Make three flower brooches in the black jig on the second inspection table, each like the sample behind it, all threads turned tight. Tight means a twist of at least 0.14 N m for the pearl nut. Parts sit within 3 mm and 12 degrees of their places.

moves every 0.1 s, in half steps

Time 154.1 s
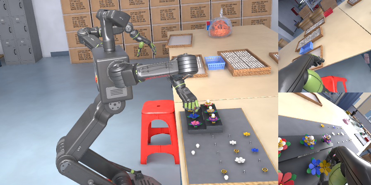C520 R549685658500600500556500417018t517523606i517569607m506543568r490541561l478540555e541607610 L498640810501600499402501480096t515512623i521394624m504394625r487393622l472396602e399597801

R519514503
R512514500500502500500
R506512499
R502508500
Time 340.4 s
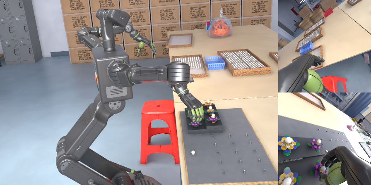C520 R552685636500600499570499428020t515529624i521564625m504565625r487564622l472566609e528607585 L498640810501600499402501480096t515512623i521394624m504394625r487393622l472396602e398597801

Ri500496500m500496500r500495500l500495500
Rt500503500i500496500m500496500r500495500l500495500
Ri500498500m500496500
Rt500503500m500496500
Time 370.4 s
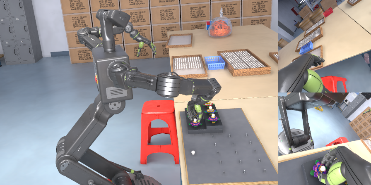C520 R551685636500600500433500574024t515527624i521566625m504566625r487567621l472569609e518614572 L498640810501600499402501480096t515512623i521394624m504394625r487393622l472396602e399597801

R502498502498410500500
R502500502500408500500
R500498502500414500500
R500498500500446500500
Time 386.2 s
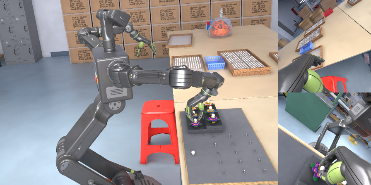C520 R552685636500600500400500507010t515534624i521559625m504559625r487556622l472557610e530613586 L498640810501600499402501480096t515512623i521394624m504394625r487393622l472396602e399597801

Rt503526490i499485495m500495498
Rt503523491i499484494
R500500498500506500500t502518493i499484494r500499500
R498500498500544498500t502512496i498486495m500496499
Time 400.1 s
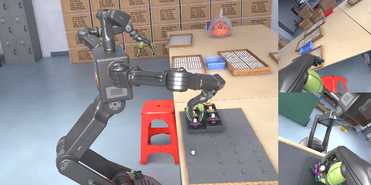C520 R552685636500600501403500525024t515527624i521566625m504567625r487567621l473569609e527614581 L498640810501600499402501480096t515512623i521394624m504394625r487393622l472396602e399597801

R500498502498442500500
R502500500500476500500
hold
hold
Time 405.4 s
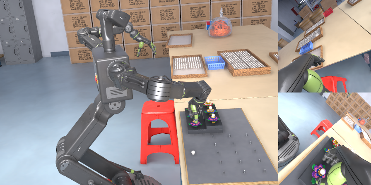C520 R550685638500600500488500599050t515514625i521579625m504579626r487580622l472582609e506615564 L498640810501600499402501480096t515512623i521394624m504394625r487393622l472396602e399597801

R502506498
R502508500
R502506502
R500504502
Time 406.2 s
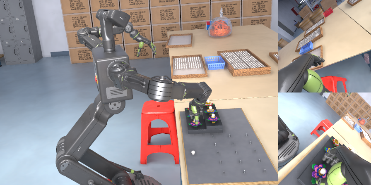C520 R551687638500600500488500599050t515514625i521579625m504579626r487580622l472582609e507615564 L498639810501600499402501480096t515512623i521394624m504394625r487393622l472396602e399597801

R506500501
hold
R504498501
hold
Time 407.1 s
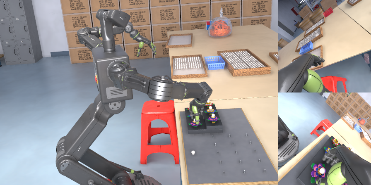C520 R552687638500600500488500599050t515514625i521579625m504579626r487580622l472582609e508616564 L498640810501600499402501480096t515512623i521394624m504394625r487393622l472396602e399597801

R493502497
R498502500
hold
R504500501
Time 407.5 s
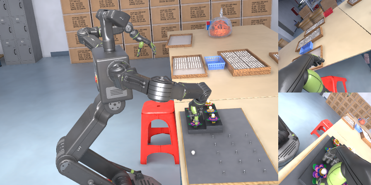C520 R551687638500600500488500599050t515514625i521579625m504579626r487580622l472582609e507616564 L498639810501600499402501480096t515512623i521394624m504394625r487393622l472396602e399597801

hold
R506498501
hold
R504500501
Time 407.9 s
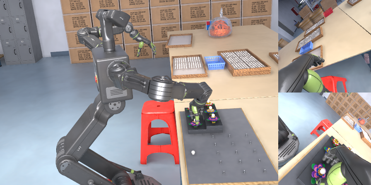C520 R552687639500600500488500599050t515514625i521579625m504579626r487580622l472582609e508616565 L498640810501600499402501480096t515512623i521394624m504394625r487393622l472396602e399597801

R504500501
R504500499
hold
hold
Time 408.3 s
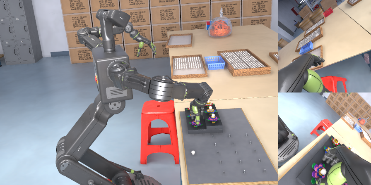C520 R552687639500600500488500599050t515514625i521579625m504579626r487580622l472582609e508616565 L498640810501600499402501480096t515512623i521394624m504394625r487393622l472396602e399597801

R496498499
R493496497t501500500
R495490497
R497484496e498490500
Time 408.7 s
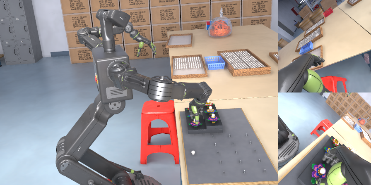C520 R551686638500600500488500599050t515514625i521579625m504579626r487580622l472582609e507616564 L498640810501600499402501480096t515512623i521394624m504394625r487393622l472396602e399597801

R498488498
hold
R500500500498500500500
hold
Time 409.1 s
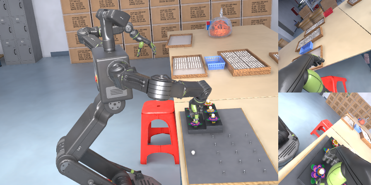C520 R551685638500600500488500599050t515514625i521579625m504579626r487580622l472582609e507614564 L498640810501600499402501480096t515512623i521394624m504394625r487393622l472396602e399597801

hold
R500498490t500506500i500494500m500493500r500494500l500494500
R499496482t500512500i500488500m500487500r500488500l500488500
R500496486502500500500t499512500i500488500l500489500
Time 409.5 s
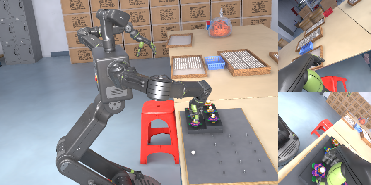C520 R551685636500600499488501599039t516519625i521573625m504573626r487574622l472576609e506614563 L498640810501600499402501480096t515512623i521394624m504394625r487393622l472396602e399597801

Rt500504499i500498499m500499499l500494500
Rt500507498i500497499m500498499l500498500
Rt500500499i500499500r500499500
Rt500504500i500496500m500496500
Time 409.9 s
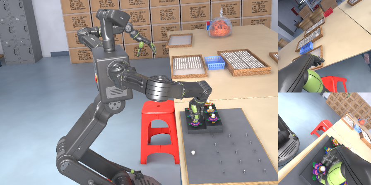C520 R551684636500600500488500599025t515527623i521567625m504568625r487568621l472570609e505615563 L498639810501600499402501480096t515512623i521394624m504394625r487393622l472396602e399597801

Rt500504500i500496500m500497500
Rt500501501i500497500m500496500r500495500l500495500
Rt500506501i500493501m500496501r500492500l500492500
Rt500505499i500498500m500498500r500494500l500494500
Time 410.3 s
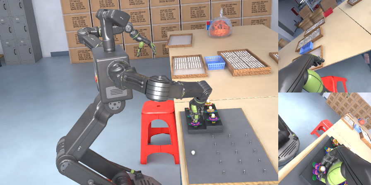C520 R551684636500600500488500599018t515530624i521563625m504563625r487563622l472565609e505615563 L498639810501600499402501480096t515512623i521394624m504394625r487393622l472396602e399597801

Rt500503500i500497500m500496500r500496500l501496500
Rt500503500i500496500m500494500r500497500l501496500
Rm500495500
Rt500499500i500498500m500499500r500497500l500497500
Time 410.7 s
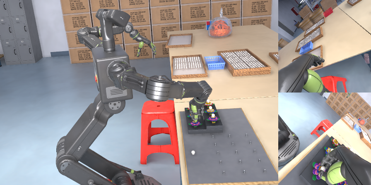C520 R551684636500600500488500599010t515533624i521559626m504558626r487558622l473559609e505615563 L498639810501600499402501480096t515512623i521394624m504394625r487393622l472396602e399597801

Rt500507498i499496498m500499499r500496500l500497500
Rt501515495i499493497m500497498
Rt502520492i499491496m500495497l500498500
Rt502514495i500492497m500496498
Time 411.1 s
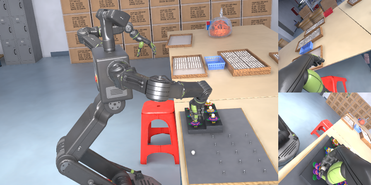C520 R551684636500600500488500599007t515536623i521558625m504559625r487554622l473557609e505615563 L498639810501600499402501480096t515512623i521394624m504394625r487393622l472396602e399597801

Rt501513496i500491497m501494498r500498500l500498500
R502498498500492500500m501493497
R502500498500456500500
R502500498498416500500
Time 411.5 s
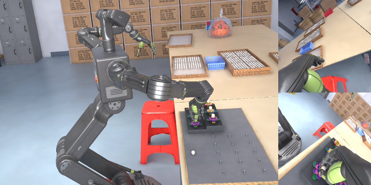C520 R551685635500600500474500597006t516537624i522557625m504559625r487552622l473555609e508614565 L498639810501600499402501480096t515512623i521394624m504394625r487393622l472396602e399597801

R502498500500396500500
R502498500500392502500
R502498500500392500500t496511496m500497499e569490569
R502498500500394500500t493512495i499489496m500499500
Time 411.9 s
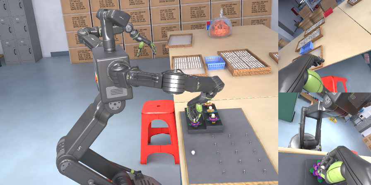C520 R551685635500600500413500549003t522539623i522559626m504554624r487552622l473555609e524613578 L498640810501600499402501480096t515512623i521394624m504394625r487393622l472396602e399597801

R502498498498394500500t491512495i499488495
R502498500498404500500i499491496m501496498
R500498500498464500500t495512495i499491497m501496499r500499500l500499500
R500498498500526500500t495510496
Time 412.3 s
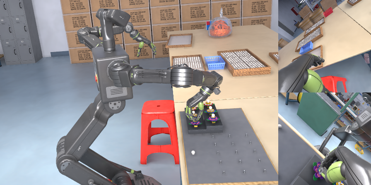C520 R552684636500600500400500492000t520542622i521551623m503558625r487552622l473554609e532612588 L498640810501600499402501480096t515512623i521394624m504394625r487393622l472396602e399597801

R499500496500532500500t496504498i500501500m501497498r500503500l499503500
R499500496500514500500t495492502i500510502m501503499r500510500l499509500
Rt495485503i500513503m501507500r501509500l501509500
Rt496485503i500513502m500507500r500511500l500508500
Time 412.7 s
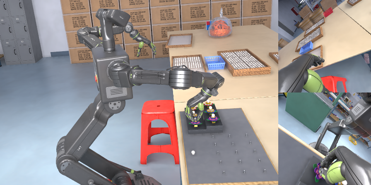C520 R552684635500600500400500507009t517537623i521559625m504562625r487560622l472561609e530613586 L498640810501600499402501480096t515512623i521394624m504394625r487393622l472396602e398597801

Rt498489501l501508500
Rt499496500r500505500l500506500
Rt500499500
hold
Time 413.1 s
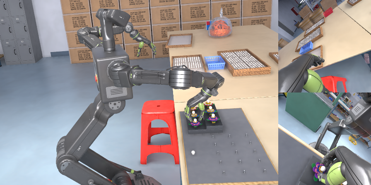C520 R552684635500600500400500507025t515527625i521566625m504567625r488567622l473569609e530613586 L498640810501600499402501480096t515512623i521394624m504394625r487393622l472396602e398597801

hold
R500500500
Rt500506500i500494500m500494500r500495500l500494500
R500500500i500490500m500490500l500490500
Rt500506500i500495500m500495500r500495500l500495500
Rt500505500i500495500m500495500r500495500l500495500
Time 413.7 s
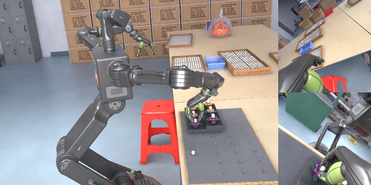C520 R552685636500600500400500507012t515532625i521559626m504559626r488562622l472561609e530613586 L498640810501600499402501480096t515512623i521394624m504394625r487393622l472396602e399597801

Rt500505500r500495500
Rt501507498i500495499m500497499r500492500l500494500
Rt501513495i500492497m500497498
Rt501512495
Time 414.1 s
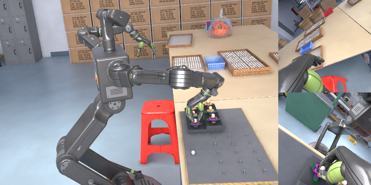C520 R552685636500600500400500507008t515535624i521558626m504558625r488554622l472556609e530613586 L498640810501600499402501480096t515512623i521394624m504394625r487393622l472396602e399597801

Rt501512496i499492497m501495498r500497500l500497500
Rt501512496i499491497m501494498
R500498500500492500500t501514495i499489496
R500498500500454500500t501515495m500494498e516490526
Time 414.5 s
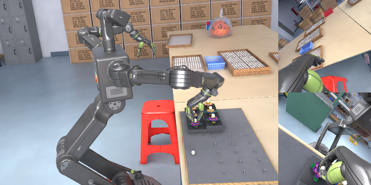C520 R552685636500600500400500505007t516535624i521558625m504557625r488551622l472554609e530613587 L498640810501600499402501480096t515512623i521394624m504394625r487393622l472396602e399597801

R500498500500414500500i499490497
R502498500500398500500t500516494i499489496
R502498500500394500500e517486534
R502498500500392500500t496513496
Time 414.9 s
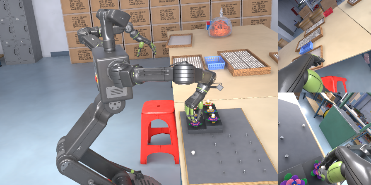C520 R552685636500600500421500438004t520537623i521558626m504555625r488551622l472553609e535610595 L498640810501600499402501480096t515512623i521394624m504394625r487393622l472396602e399597801

R500498500500392500500t494510497i499490497m501498499
R500498500500394500500t491505499i499492498m500501501e501478508
R500498500500406500500m500503501
R500498498500466500500t489502499i499492497m500505502
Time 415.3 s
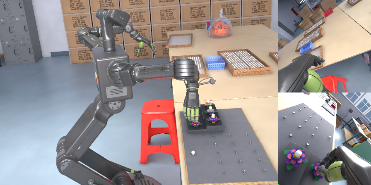C520 R552685636500600500487500401000t525541623i521560627m504551624r488551622l472553609e536607597 L498640810501600499402501480096t515512623i521394624m504394625r487393622l472396602e399597801

R500498498500526500500t493499500i500494498m500504502
R502498498500532500500t497500500i500498499m500501500
Rt502500500i500504501m500496498r500501500l500501500
Rt502498500i500506501m500499498r500504500l500504500
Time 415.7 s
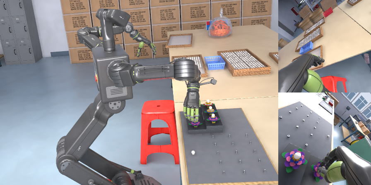C520 R552685636500600500474500403004t524538624i521558626m503555625r488551622l472554609e536607597 L498640810501600499402501480096t515512623i521394624m504394625r487393622l472396602e399597801

Rt501496500i500508501m500502499r500506500l500506500
Rt495489500i500508500m500509500r500514500l500511500
Rt491487500i500505499m500511500r500511500
Rt492493500i500501499m501509501r500509500l500507500
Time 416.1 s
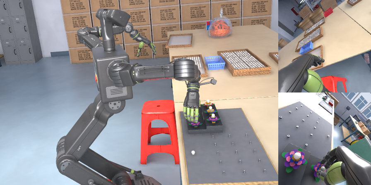C520 R552685636500600500474500403021t520529624i521567626m503563624r488563622l472564609e536607597 L498640810501600499402501480096t515512623i521394624m504394625r487393622l472396602e398597801

Rm501504501l500505500
hold
hold
hold
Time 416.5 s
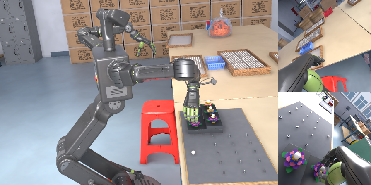C520 R552685636500600500474500403025t516527624i521567626m504567625r488567622l472569609e536607597 L498640810501600499402501480096t515512623i521394624m504394625r487393622l472396602e398597801

R500500498500542500500
R500500498500584500500t499501500
R499500496500598500500e497512490
R499500496500598500500
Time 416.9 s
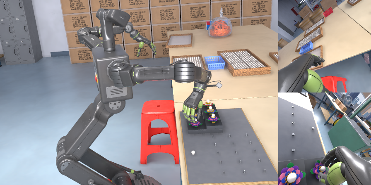C520 R552685636500600500425500434024t515527624i521567626m504567625r488567622l472569609e536610596 L498640810501600499402501480096t515512623i521394624m504394625r487393622l472396602e398597801

R499500496500598500500
R497500496500598500500
R498500498502596498500
R498498498502598498500e466502448
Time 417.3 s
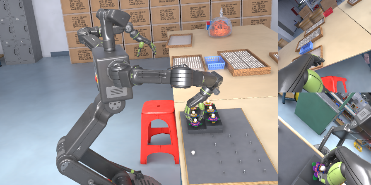C520 R552685636500600500400500503024t515527624i521567626m504567625r488567622l472569609e532613588 L498640810501600499402501480096t515512623i521394624m504394625r487393622l472396602e398597801

R497498496500598500500
R498498498500598500500
R498500498502598498500
R498500498502598498500
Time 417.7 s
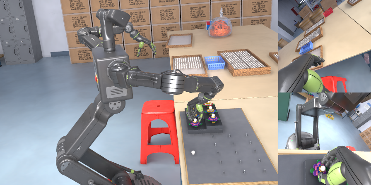C520 R552685636500600500429501571024t515527624i521567626m504567625r488567622l472569609e521614575 L498640810501600499402501480096t515512623i521394624m504394625r487393622l472396602e399597801

R498500498500598500500
R496500501500598500500
R496498503500596498500
R498498502502592498500
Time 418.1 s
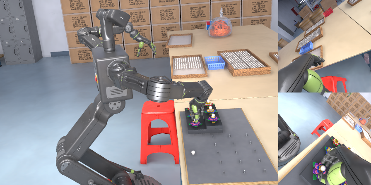C520 R551685636500600499496501600024t515527624i521567626m504567625r488567622l472569609e506615563 L498639810501600499402501480096t515512623i521394624m504394625r487393622l472396602e399597801

R498498502502556498500
hold
R502500500500502500500
R502500500
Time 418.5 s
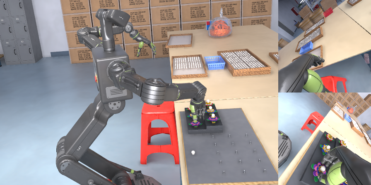C520 R551685636500600500513500599024t515527624i521567626m504567625r488567622l472569609e500616560 L498640810501600499402501480096t515512623i521394624m504394625r487393622l472396602e399597801

hold
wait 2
Rt500504500i500494499m500494500r500495500l500494500
R500500498t500510500m500490500
Ri500495500m500495500r500494500l501494500
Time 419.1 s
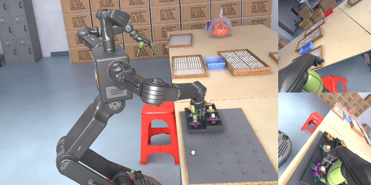C520 R551685636500600500512500599016t515531624i521562625m504562625r488564622l472564610e500616560 L498639810501600499402501480096t515512623i521394624m504394625r487393622l472396602e399597801

Rt500503500i500496500m500495500r500494500l501495500
R500498500t500497500i500496500m500499500r500495500
Rt500503499i500499499r500495500l500495500
Rt501514496i499496499m500498499
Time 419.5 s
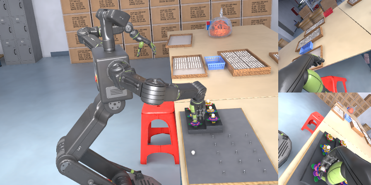C520 R551684636500600500512500599011t515533624i521559625m504559626r488557622l473559610e500616560 L498639810501600499402501480096t515512623i521394624m504394625r487393622l472396602e399597801

Rt502522492i499492496m500495497
Rt501515495i499492497
Ri500490497m501493497r500499500
R500500500500492500500t501512496m501493497
